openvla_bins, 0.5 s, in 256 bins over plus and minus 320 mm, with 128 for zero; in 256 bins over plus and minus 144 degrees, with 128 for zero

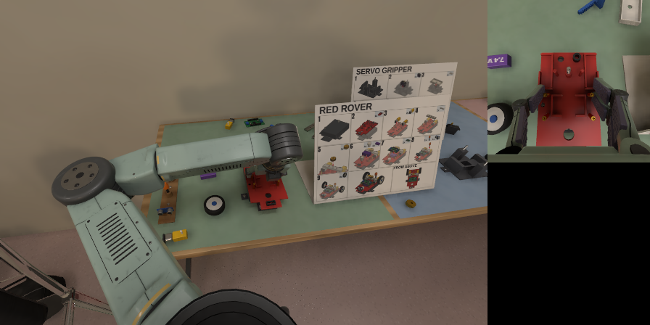R 63 31 668, -7 27 96, 99 -10 10, 82. Base. Head -8 45. Camera 570, 0 -71 -71

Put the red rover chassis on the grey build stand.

128 133 133 128 128 128 149 128 128 128 128 128
